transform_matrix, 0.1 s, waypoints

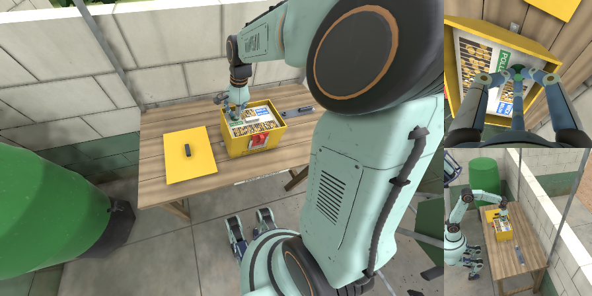R 476 24 150, -1 0 -100, 99 -17 -1, 12, tips 0 -14 147, 12 7 147, -12 7 146. Base. Camera 51 192 602, 52 -14 -84, -25 -97 0
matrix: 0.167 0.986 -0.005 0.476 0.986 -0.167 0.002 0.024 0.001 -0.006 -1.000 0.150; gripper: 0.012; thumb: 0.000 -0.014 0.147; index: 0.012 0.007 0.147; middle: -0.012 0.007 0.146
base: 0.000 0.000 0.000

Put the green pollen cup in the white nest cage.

matrix: 0.167 0.986 0.003 0.476 0.986 -0.167 0.000 0.024 0.001 0.003 -1.000 0.149; gripper: 0.000; thumb: 0.000 -0.013 0.146; index: 0.011 0.007 0.146; middle: -0.011 0.006 0.146
